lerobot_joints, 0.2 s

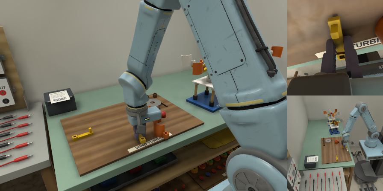R joints -3 27 8 131 -17 26 21, 431 65 31, 0 0 -100, -13 -99 0, 13. Torso joints 504. Base. Camera -38 291 417, 80 -43 -42, -48 -87 -3
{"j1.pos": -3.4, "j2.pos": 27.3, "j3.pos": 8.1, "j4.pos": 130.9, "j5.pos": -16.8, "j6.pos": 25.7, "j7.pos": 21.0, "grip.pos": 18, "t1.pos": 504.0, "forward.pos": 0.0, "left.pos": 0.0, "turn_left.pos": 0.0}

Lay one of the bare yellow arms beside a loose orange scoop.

{"j1.pos": -3.1, "j2.pos": 28.0, "j3.pos": 8.3, "j4.pos": 130.9, "j5.pos": -16.2, "j6.pos": 24.9, "j7.pos": 21.2, "grip.pos": 10, "t1.pos": 504.0, "forward.pos": 0.0, "left.pos": -0.2, "turn_left.pos": 0.0}
